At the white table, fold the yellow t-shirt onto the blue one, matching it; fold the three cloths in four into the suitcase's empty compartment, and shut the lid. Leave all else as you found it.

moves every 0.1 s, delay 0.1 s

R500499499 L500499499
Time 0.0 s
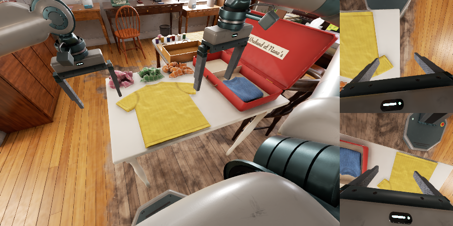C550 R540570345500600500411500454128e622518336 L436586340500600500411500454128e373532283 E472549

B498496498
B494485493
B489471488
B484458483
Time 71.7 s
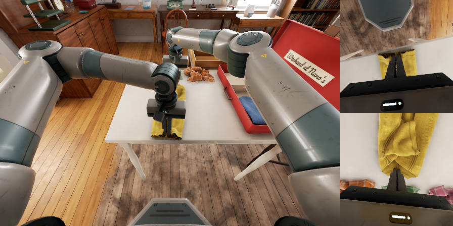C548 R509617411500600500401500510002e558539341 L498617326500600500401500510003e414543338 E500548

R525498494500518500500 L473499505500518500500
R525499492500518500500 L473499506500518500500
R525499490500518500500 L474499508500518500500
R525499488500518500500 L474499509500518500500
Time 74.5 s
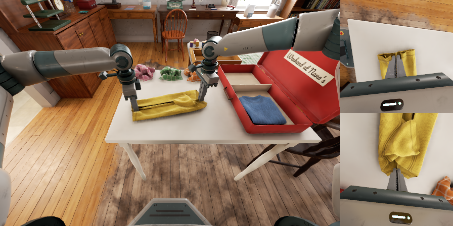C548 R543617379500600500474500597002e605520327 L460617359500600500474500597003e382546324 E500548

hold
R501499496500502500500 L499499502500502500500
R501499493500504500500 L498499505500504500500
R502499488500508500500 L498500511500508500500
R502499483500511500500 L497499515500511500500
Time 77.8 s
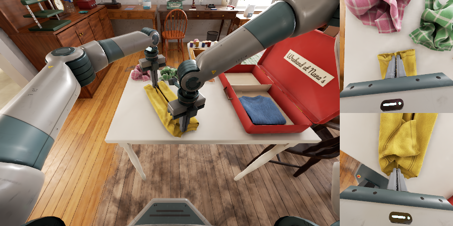C548 R514617330500600500591500541002e584502326 L481617409501600499591500541003e430549341 E500548

R471500493500519500500 L523498510501518500500
R471499495500519500500 L523498508501518500500
R470499496500519500500 L524498506501519500500
R471499497500518500500 L524499505501518500500
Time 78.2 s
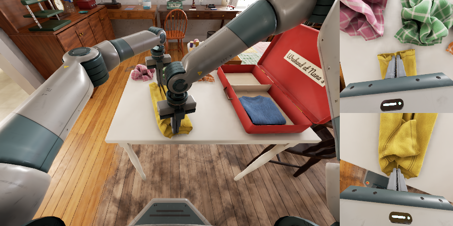C548 R505617328500600500598500522002e574501328 L488617412500600500597500522003e440549341 E500548

R472499498500517500500 L523499504501517500500
R475499498500515501500 L520499503500515500500
R480500498500512501500 L517499501500513500500
R485500499500509501500 L513499500500510500500
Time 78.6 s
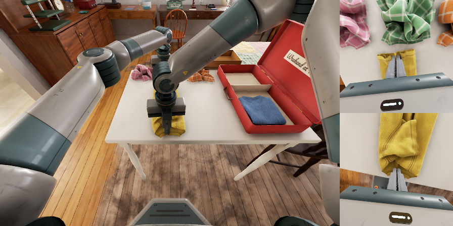C548 R497617328500600500600500505002e566500328 L495617414501600500600499505003e450549341 E500548

R490499499500506500500 L508499499
hold
L501499498
hold
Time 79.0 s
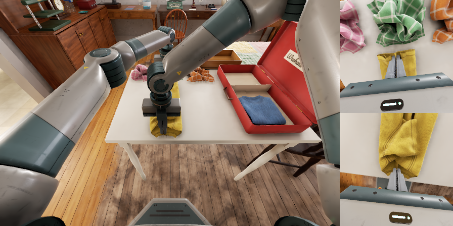C548 R494617328500600500600500500002e563500328 L497617414500600500600500500003e452550341 E500548

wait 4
L499499497
hold
hold
L499498498
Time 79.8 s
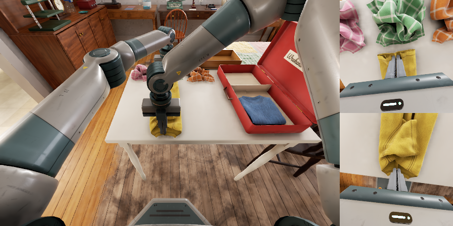C548 R494617328500600500600500500002e563500328 L497617414500600500600500500003e452550341 E500548

hold
hold
R500501499 L499500498
R500502499 L500501498
R500503499e498501500 L500502498
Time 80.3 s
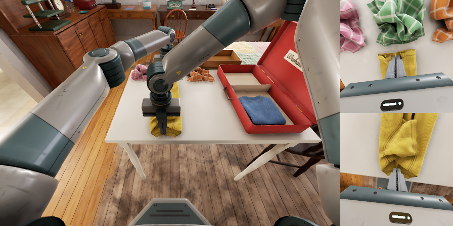C548 R494617328500600500600500500002e563500328 L497617414501600500600499500003e452550341 E500548

R500502499e498501500 L500502498
R500501499 L500502498
hold
hold
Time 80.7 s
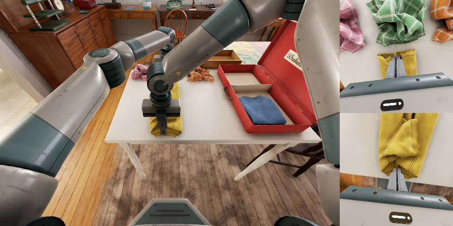C548 R494618328500600500600500500002e562500328 L497617414501600500600499500003e452550341 E500548

hold
R500500499500500500523 L500500498500500500537
hold
hold
hold
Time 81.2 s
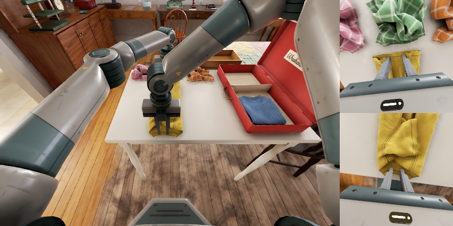C548 R494618328500600500600500500025e562500328 L497618414500600500600500500040e452550341 E500548

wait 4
R500493499500499500500 L499491499501499500500
R500486499500498500503 L499482498501498500497
R500476498500496500500 L499469498500496500500
R500469498500493500500 L499461497500494500500e506477498
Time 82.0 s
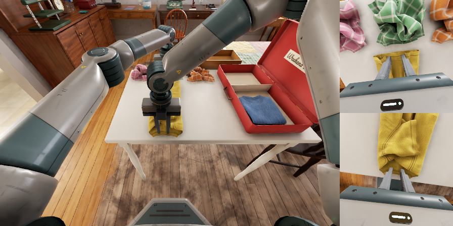C548 R494615327500600500600500501028e563499328 L497615413500600500600500501037e451549341 E500548

R502470498500488500500 L496461494500491500500
R504475499500483500500 L492468491500489500500
R508481499500479500500 L483475486500487500500
R512485499500476500503 L476480480500486500500
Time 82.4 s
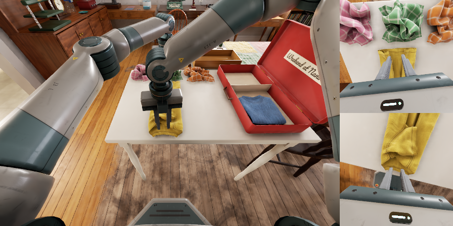C548 R495607327500600500599500515028e567496326 L495604412500600500599500511037e449542341 E500548

R517487499500475500500 L468483473500486500500
R519488499500475500500 L463485467499486500500
R522490499500475500500 L459487462499486500500
R523492499500475500500 L458488459499486500500e435493488
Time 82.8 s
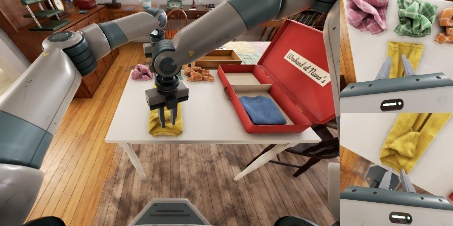C548 R501602327500600500590500544031e577497325 L484598403500600501596500528037e427538340 E500548

R523494499500475500500 L460490457499486500500
R521495499500475500500e524506498 L465492455499486500500
R518496499500475499500 L473495455499486500500
R515497499501475500500 L480496455499485499500
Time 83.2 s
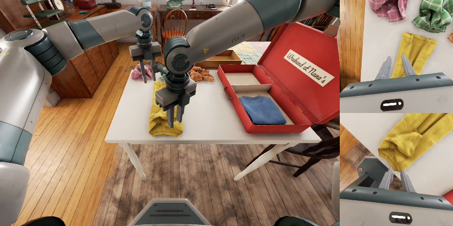C548 R508601327500600500575500567031e585498324 L473596390500600501591500542037e408536335 E500548

R512498499502475500500 L489498456499485498500
R510499499503475501500 L495499455499485497500
R508500499503475502500 L499500452500486497500e473501488
R507501498504476502503 L501501449500486497500e473500487
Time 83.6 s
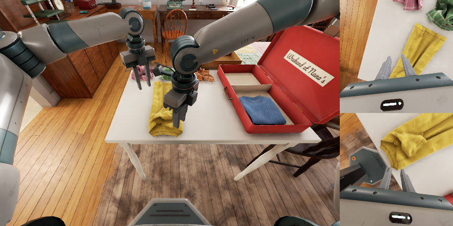C548 R511601327499600502557499582031e589500324 L470596378502600501583498555037e399537332 E500548

R506502498504476502500 L502501446500486496500e473499486
R506502498504476502500 L503502444500485496500
R505502497504475502500 L503503444500485496500
R505503497504475502500 L504505444500485496500
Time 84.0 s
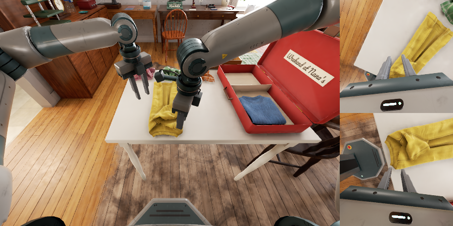C548 R513601327496600505533496594034e594502324 L471596362506600503574494567037e390536327 E500548

R504504497504475502500 L505506445500486495500
R504505498503476502500e515511500 L506506446499486495500
R503506498503476502500e514511500 L506507449499486495500
R503506498504476502503e514512500 L507508453500486496500
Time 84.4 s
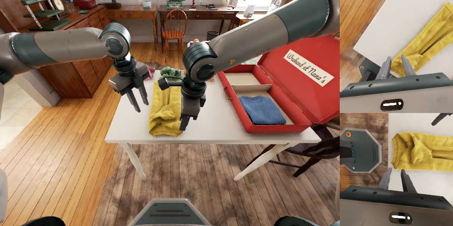C548 R514603327492599507506493600034e598505324 L472598345510599505562490578037e383537323 E500548

R502507497504475502500e513513501 L508510458500486496500
R501509497504476502500e510513502 L509512463501486497500
R499514497505478500500 L512520470502488498500
R497519498505482499500 L516527476503491499500
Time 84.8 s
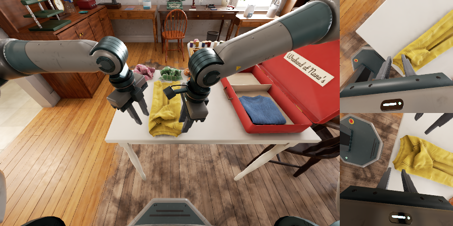C548 R514606326487599509477488597037e602510324 L475603331513599508547486587037e381538323 E500548

R496519498505486498500 L517530483503494500500
R496517499504490498500 L515527488502496500500
L510517493
R499505499 L506509496
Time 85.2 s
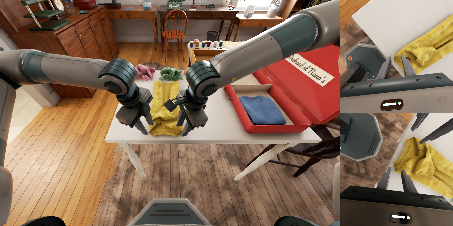C548 R513611326488599512465485592037e600512326 L479611327513599512542484589037e386542326 E500548

hold
hold
hold
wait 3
L500499500
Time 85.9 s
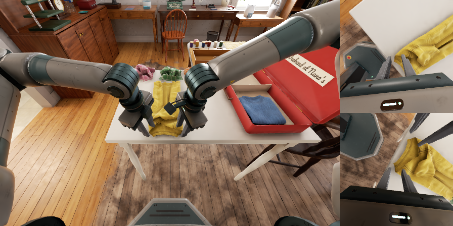C548 R513612326488598512464484592037e599513327 L480612327513598512541484590037e388544327 E500548

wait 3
R500501499 L501501500
R500502499 L501502500
R500504500 L501504500e501500500
R500506501 L501506500
